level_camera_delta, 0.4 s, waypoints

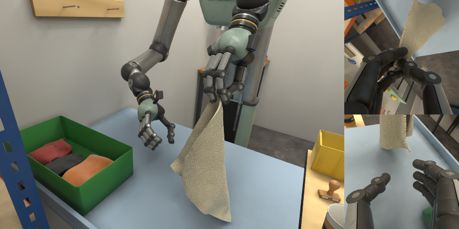R -10 362 552, 41 54 -74, -80 -17 -57, 40, tips 0 -30 145, 23 28 147, 0 28 146, -23 28 147. L 112 160 425, -29 85 -43, 87 42 26, 0, tips 0 2 142, 23 1 143, 0 -13 148, -23 2 144. Base. Camera 506, 2 44 90, 100 -5 0

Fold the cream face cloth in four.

R501496467486478511500t500500500i500500500m500500500r500500500 L500500500500500500501t500491495i500500500m500515495r500500500 B500500500
